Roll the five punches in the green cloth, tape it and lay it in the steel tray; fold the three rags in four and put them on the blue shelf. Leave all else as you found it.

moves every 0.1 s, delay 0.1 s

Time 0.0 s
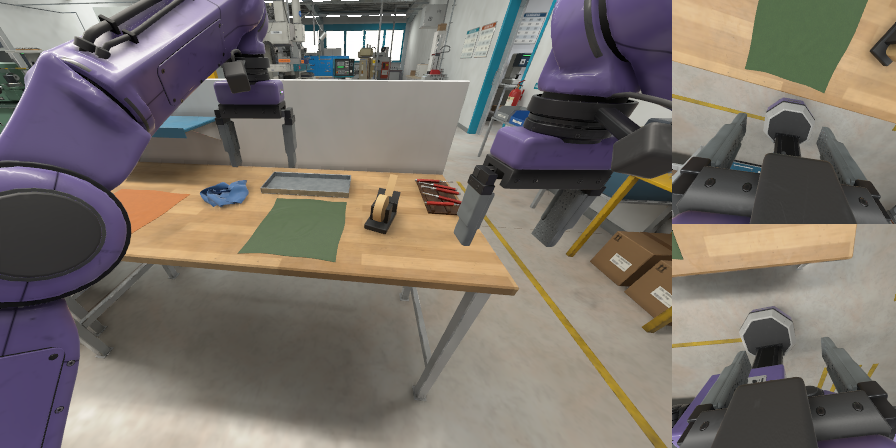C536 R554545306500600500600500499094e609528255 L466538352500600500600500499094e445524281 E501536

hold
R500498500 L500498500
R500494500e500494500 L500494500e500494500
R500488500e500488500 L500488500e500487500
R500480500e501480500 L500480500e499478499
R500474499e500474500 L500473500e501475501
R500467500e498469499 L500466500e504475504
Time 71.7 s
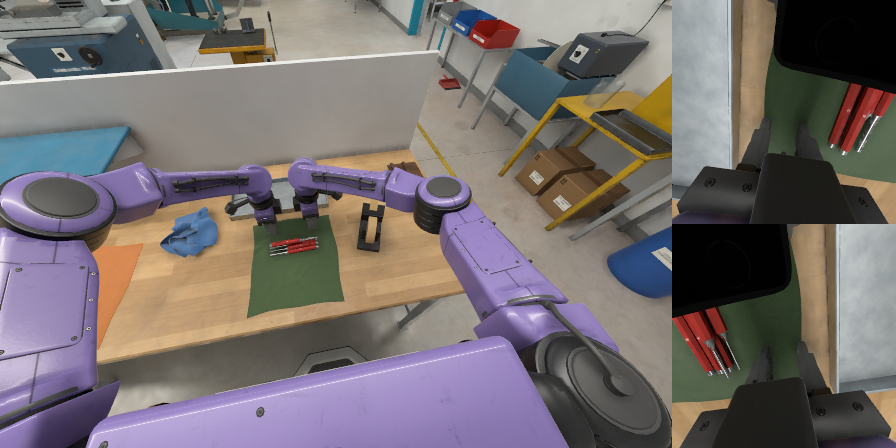C555 R479654361500600501482499598034e550581319 L447655355500600500518500402034e413555293 E490555

R500503499499500500497 L500504500499500500497
R501503498 L500503498
R501503496499500500497 L501503496499500500497
R501503495 L501503494
R501503494500500500497 L501503493500500500497
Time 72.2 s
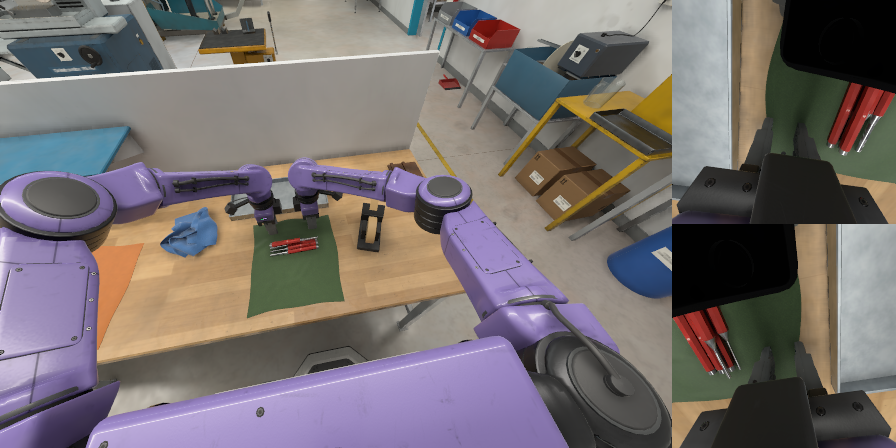C555 R479654360500600500482500598028e550581319 L448655354500600500518500402029e413555292 E490555

R501503493 L501503493
R501502493499500500497 L501503493499500500497
R501503495
R501503497499500500497 L500503496499500500497
hold
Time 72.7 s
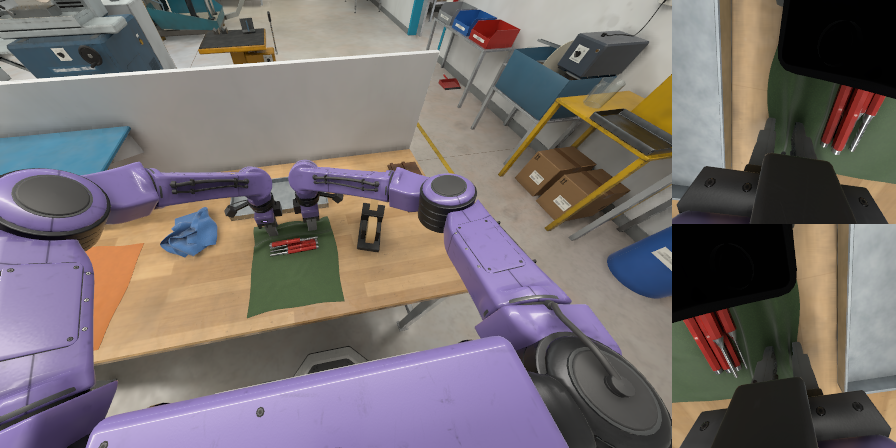C555 R480654358499600500482500598020e552580319 L448655352500600500518500402021e412554292 E490555

R501502499500500500497 L500503498499500500497
hold
R501503500500500499497 L500503499499500500497
hold
R500503501499500499497 L500503499500500500497
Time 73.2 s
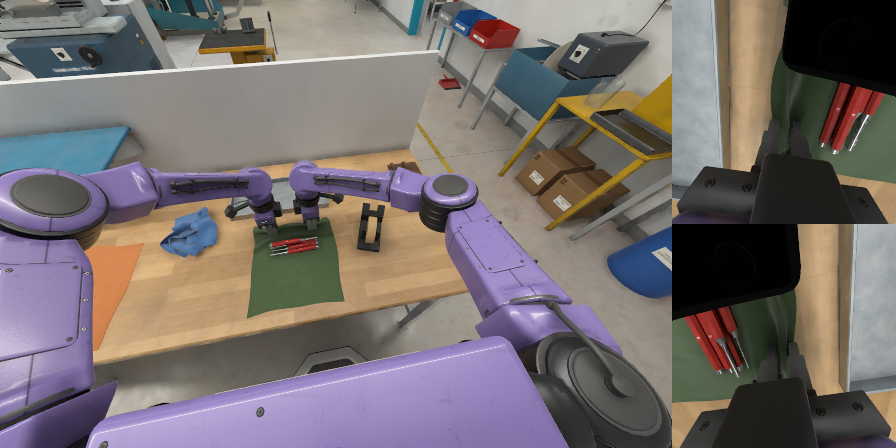C555 R480654357500600500482500598014e552580320 L448655352500600500518500402015e412553292 E490555

hold
R500503500499500500497 L500503500500500500497
hold
R501503500500500500497 L499503500499500500497
hold
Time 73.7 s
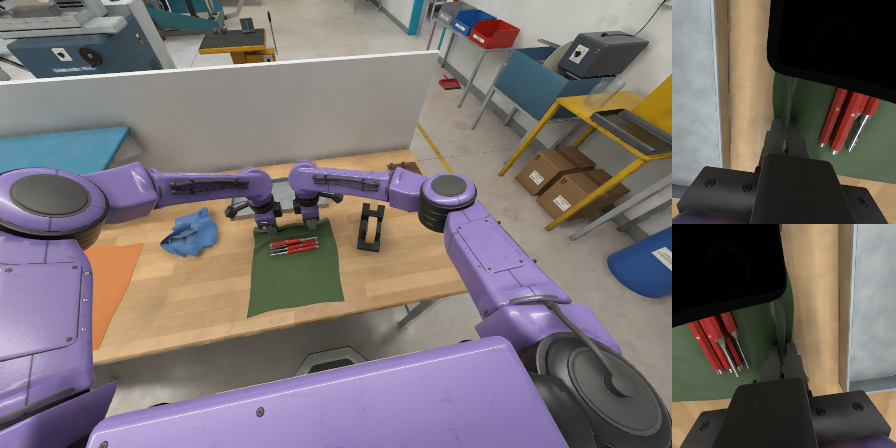C555 R480654358500600500482500598008e552580320 L448655352500600501518501402007e412553292 E490555

hold
R501500500501500500500 L499501499501500500497
R501497499502500500497 L499498498502500500500
R501493497505500500500 L499494497504500501500
R501489496507500501500 L499490495506500501500
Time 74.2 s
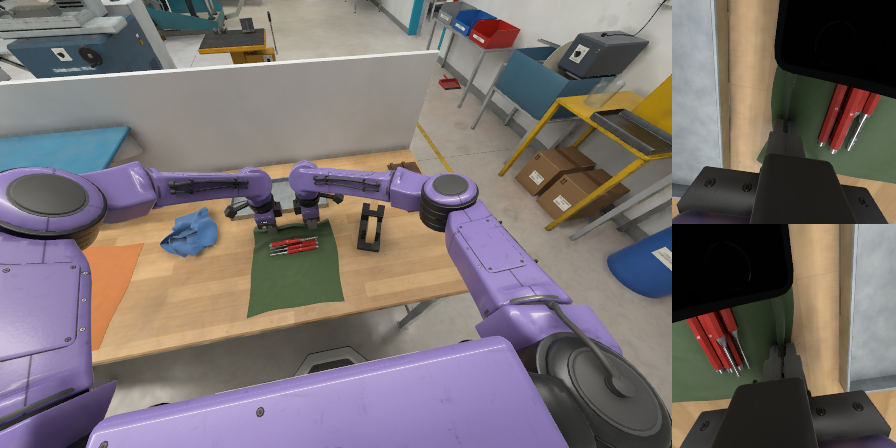C555 R480654357500600501482499598007e553579320 L448654351500600502518502402003e412552291 E490555

R501486494509500501500 L500487493508499502497
R502486492511500502500 L500486491511500502500
R502487491512500502500 L501486491513500503500
R502488490513500503500e517490501 L501488490514500503500
R502489490514500503500 L501489489514500503500
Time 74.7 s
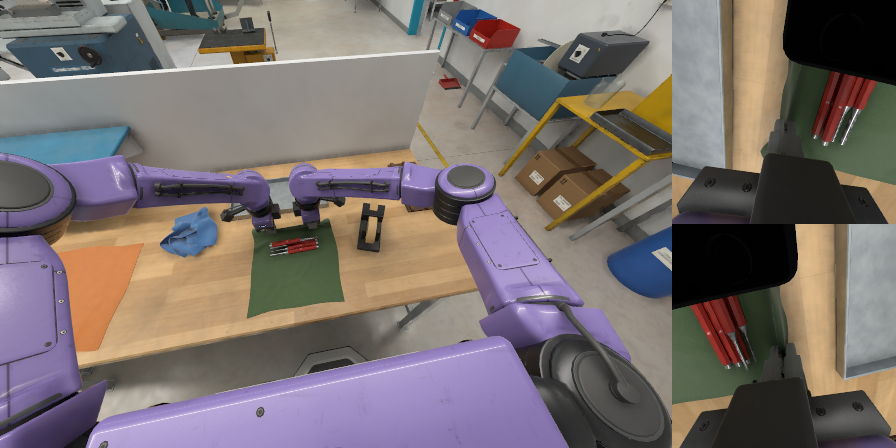C555 R480649355497599515482485597007e560574320 L448649349497599515518515403002e411542287 E490555

R502489489515500503500 L502489489514500503500
R502490488515500503500 L502490488515500503500e517469489
R502492487515500502500 L502491487515500503500
R502493487516500503500e509493499 L502494486516500503500e517480493
R503495487516500503497 L502495486516500503500e526477492
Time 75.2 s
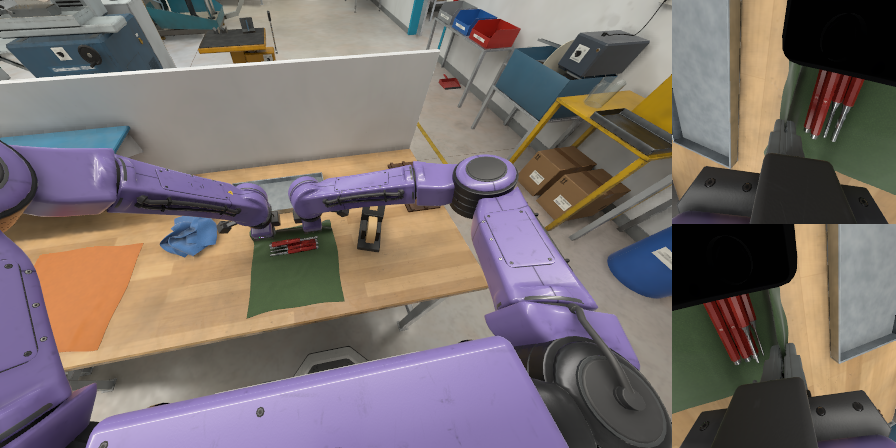C555 R481645350493593536483463591007e565570320 L449645344493593536517537409002e418530282 E490555

R503496487516500503500 L502497486516500502500e520484494
R503497486516500503500 L502497486516500503500
R503499486517500503500 L502499485516500503500
R502500486517500502500 L503500486517500503500
R502502487516500502500 L503502487517500502500
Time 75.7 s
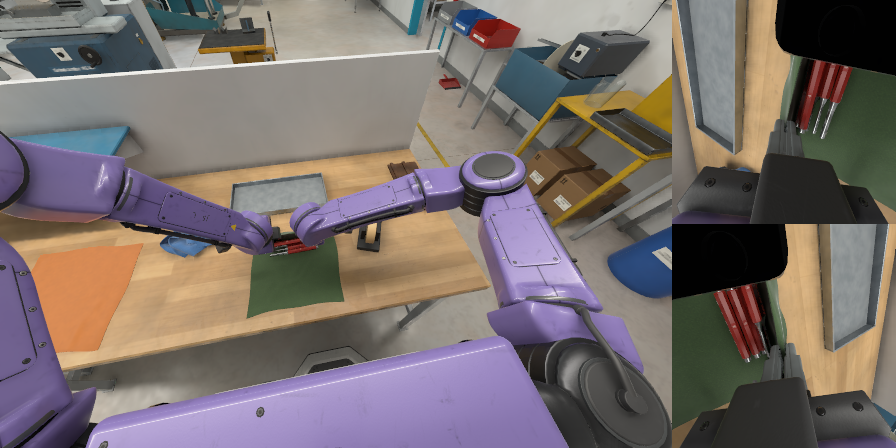C555 R482644344489582556485443581007e566568320 L450644338489583555515556418002e421527281 E490555

R503504487516500502500 L503503488517500502500
R503505487515500502500e493509501 L503504488516500502500
R503505488515500503500 L503504489516500503500
R502505489513500502500 L502504491514500502500
R501503491510500502500 L502503492511500502500
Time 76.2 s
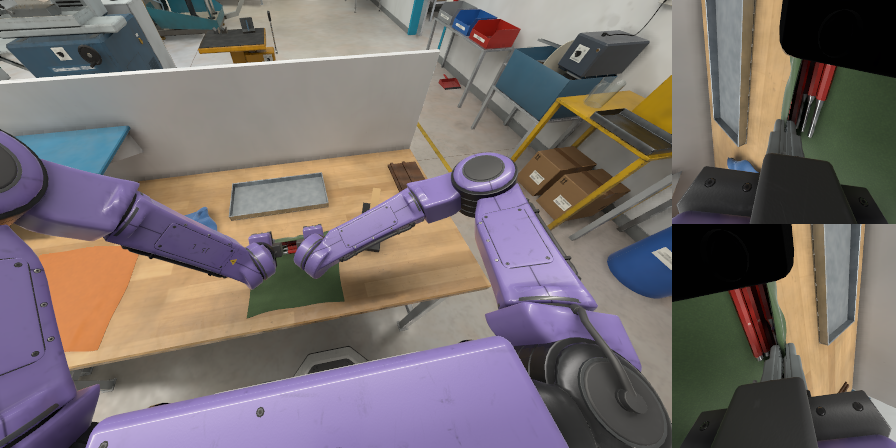C555 R483645340487569572487427567007e563571320 L451645334487569571513572432002e419533285 E490555

L501502495
hold
hold
hold
hold
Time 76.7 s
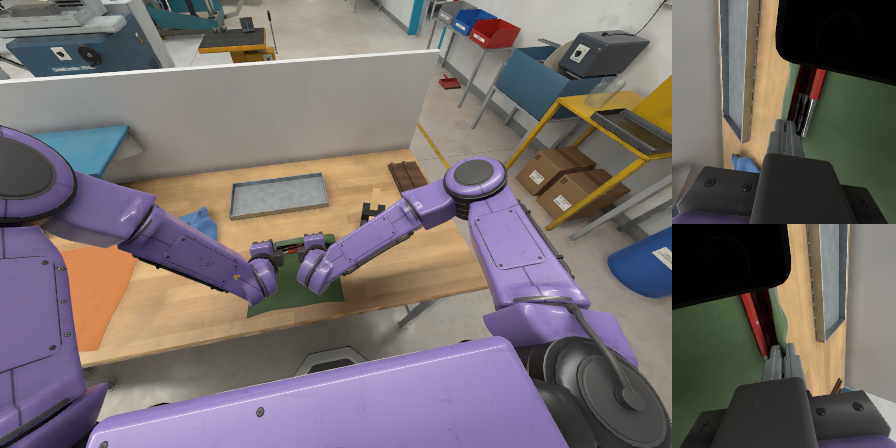C555 R483645338486565575488424564007e562572320 L451646332486565575512576436002e420536287 E490555

R501501498501500500500 L500500498501500500500
R501501496 L500500496
R502501494502500500500 L501500494502500500500
R502500492503500501500 L502500493503500501500
R502500491503500501500 L502500491503500501500
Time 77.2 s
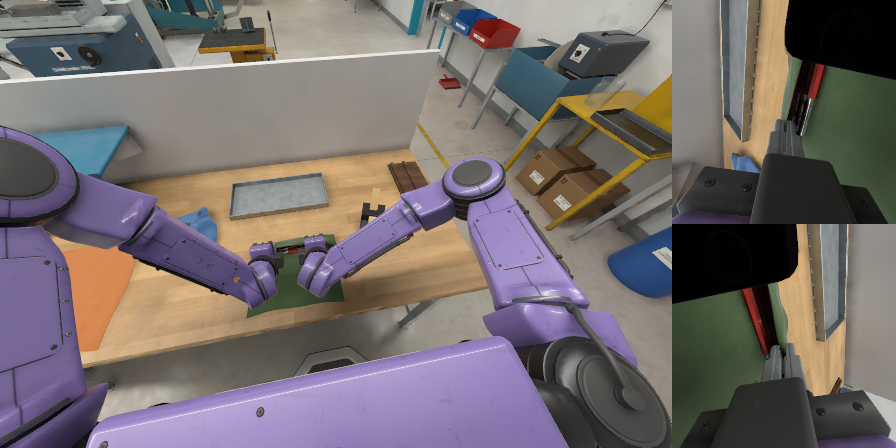C555 R484646337486563576488423562007e561572320 L452646331486564576512577437002e420536287 E490555

R502501491503500501500 L502500491504500501500
R502501491503500501500 L502501491
R502502491504500500500 L502502491503499501500
R502503491 L501503491503499501500
R502504491503500500500e499509500 L501503491503500501500
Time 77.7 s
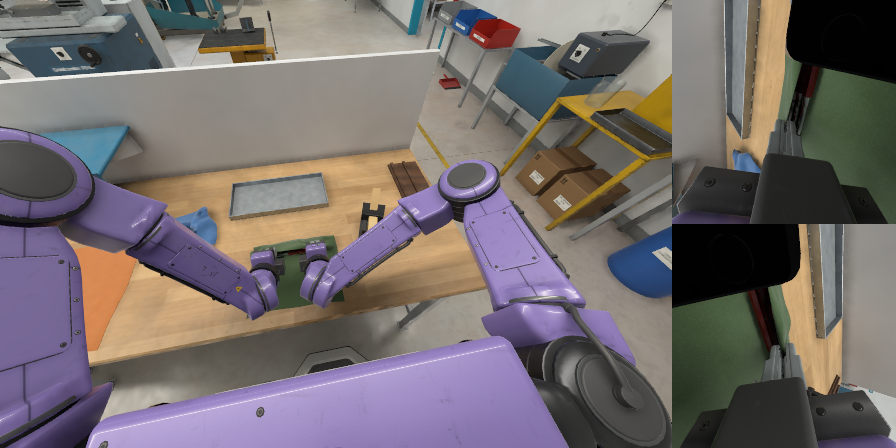C555 R485647333485559579489420558007e560574320 L452646327485560579511580441002e421539289 E490555

R502504491 L501504491503500500500
R502504491502500501500 L502504491503500500500
R501504493502500501500 L501504493
R501503495502500500500 L501504494
hold
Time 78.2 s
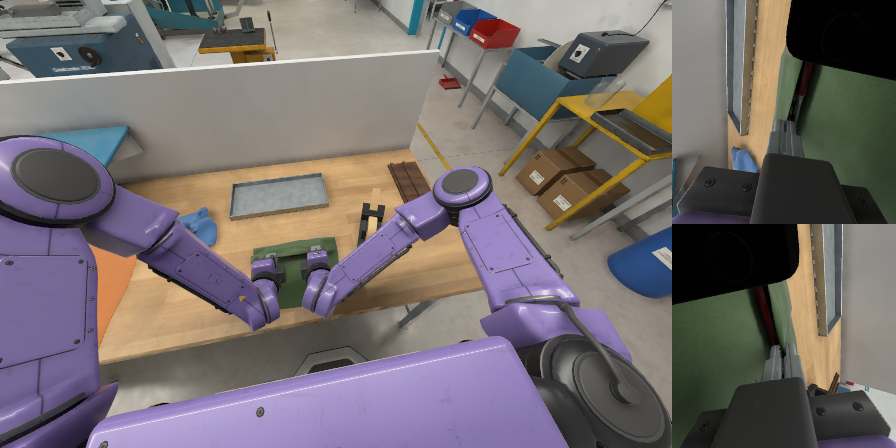C555 R485648330485557580490418556007e559577320 L453648324485558580511582443002e423542291 E490555

R501501498
hold
hold
hold
R500500500
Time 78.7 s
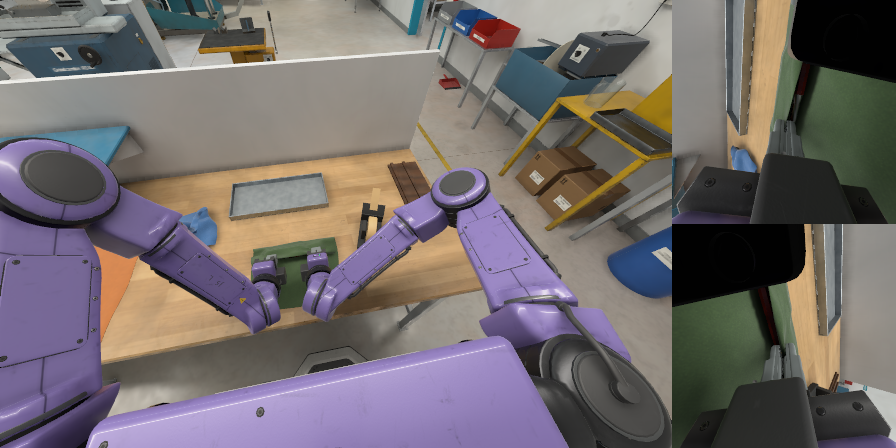C555 R485649330485557581489418556007e559577320 L453648324485558580511582443002e423543291 E490555

R500500500500500500511 L500500500500500501516
R500500498 L500499498
R500499495 L500499495
R501498491499500500500 L501499491
R502497488 L502498488
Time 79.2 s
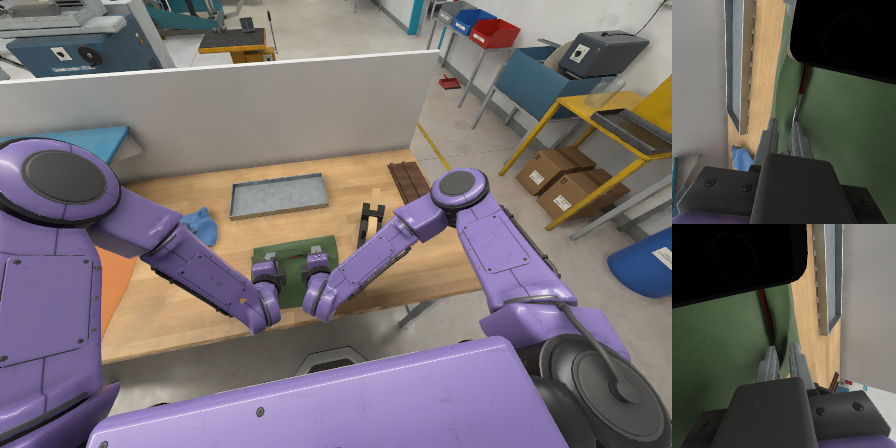C555 R485648328485557581489418556018e558578320 L453648322485557580510582443018e423543291 E490555

R502497486499500500500 L503498486
R503498485498500500500 L503498485499500500500
R502498487 L502498487
R502498490 L502498490
L501499494
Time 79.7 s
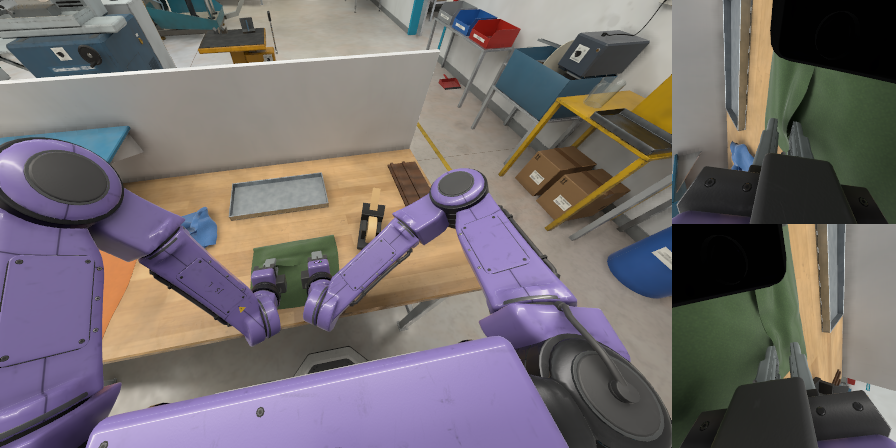C555 R486648324485559580489419558018e558578320 L454647318485558580510581443018e424543291 E490555

R500499497
hold
hold
hold
R500496500496500499540 L500496500496500499540
R500492501492500498540e511492501 L499491501491500498540
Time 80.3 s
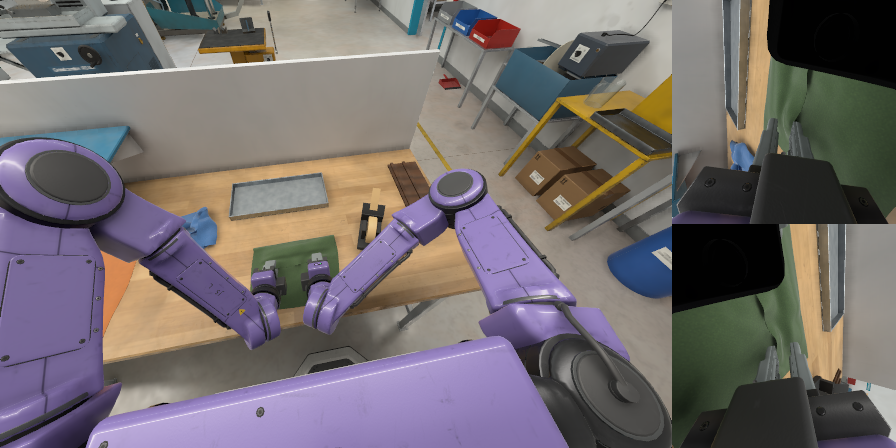C555 R486647323485559579489420558019e558578320 L454647317485559579510581442023e424543291 E490555

R500486503486500497540 L499485503485500497540
R500482503481500496520 L499482504480500496516
R499481506478500496500 L499481505477500496500
R498482508476500496500 L500482507476500495500
R498486509476500496500 L501486509476500494500
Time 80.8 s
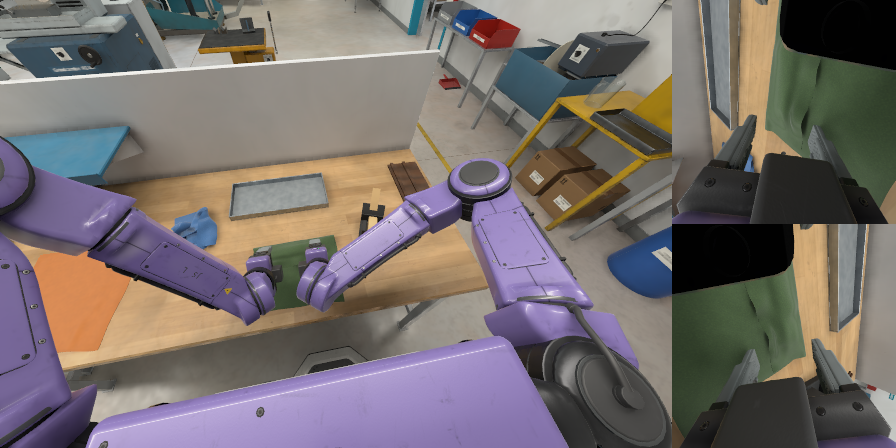C555 R486641325490579560485439578070e565571320 L453641319487579560514561422070e416528280 E490555

R498491510476500496500e517494498 L501490510476500494500e492477476
R498494511476500496500e513499498 L500494511476500494500e497484484
R497497511475500496500e509503499 L500496512476501494500e497492491
R497498513475500496500 L500497515476501494500e492503499
R497499513475500496500 L500498516476501494500e483516506
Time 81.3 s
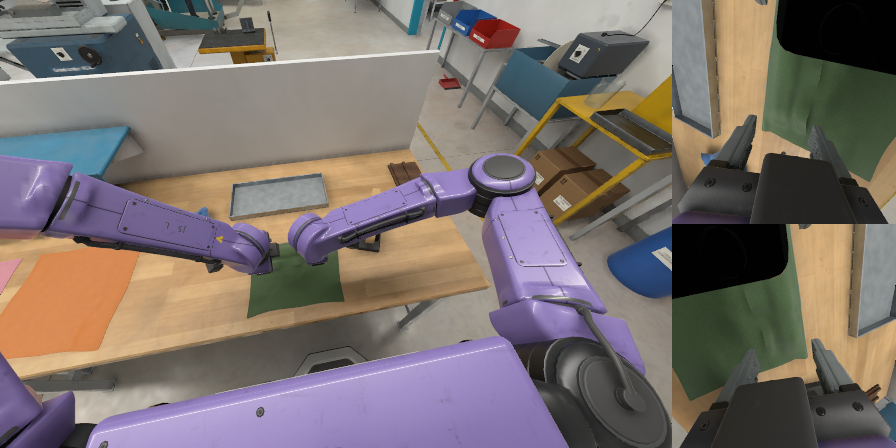C555 R485639329495594534483465592070e570570320 L452639323493594534517535408070e414522274 E490555

R497500514476500496500 L499499515476500495500e477526511
R497500515476500496500 L499500514475500495500e477532514
R497500515476500496500 L498500513475500495500
R497499515475500497500 L498500513475501494500
R497498514475500496500 L498499513475501494500
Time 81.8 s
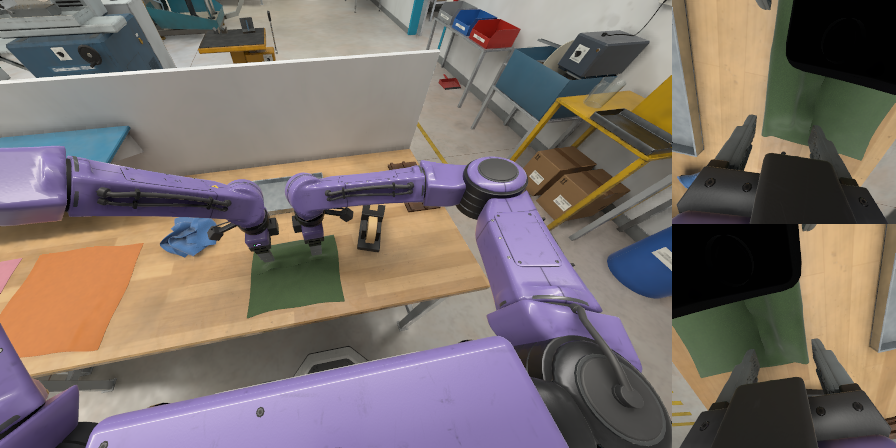C555 R484639335501600499482502598070e566572320 L452638329500600499519499402070e407533279 E490555

R497498514476500496500 L498498513476500495500
R497498512480500497500 L499498512479500496500
R498498509485500498500 L499499509484500496500
R499498505491500499500 L500499505490500497500
hold
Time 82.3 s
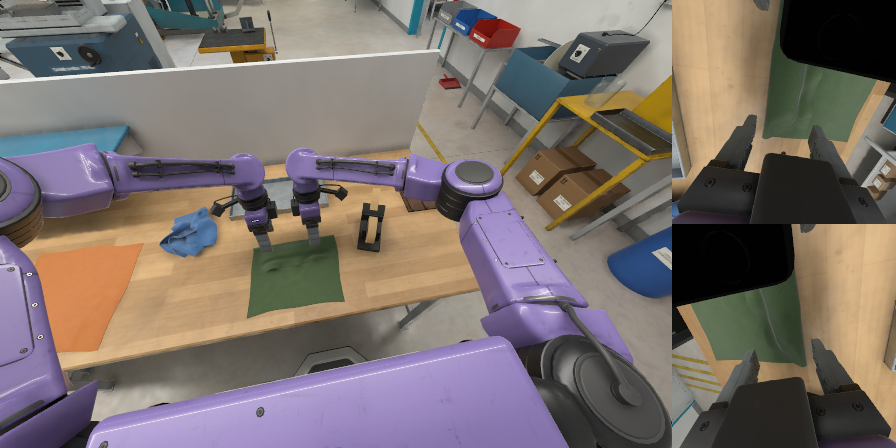C555 R483638339504597476482524595070e558573320 L451638333505597476518475405070e409542285 E490555

hold
R500500500
hold
hold
R499504499502500500500 L501504500503500501500
R499508497505500501500 L502508498506500502500
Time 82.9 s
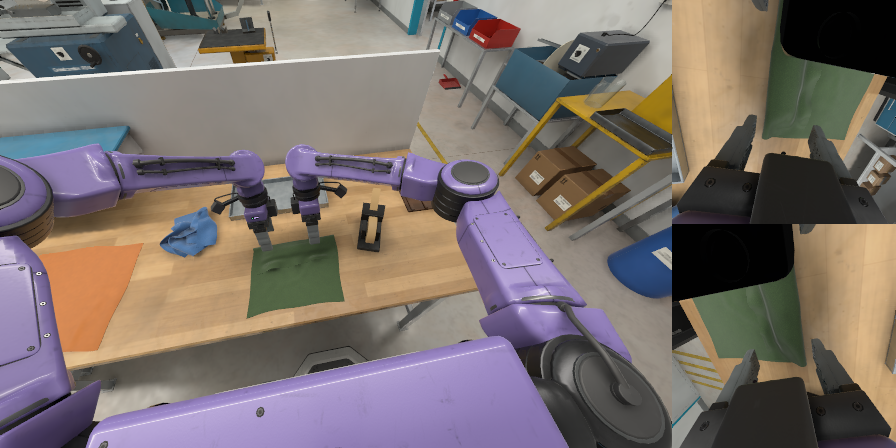C555 R483638339505597475482525595070e557573320 L451638333505597475518474405070e409543286 E490555

R498513495509500502500e509507500 L504514496510500502500
R497517494512500503500e511508500 L506517495513500503500
R497520493513500503500e512511499 L506521495514500503500
R497523494513501502500 L505522496513501503500e503495499
R498524496511501502500 L503523497511500502500
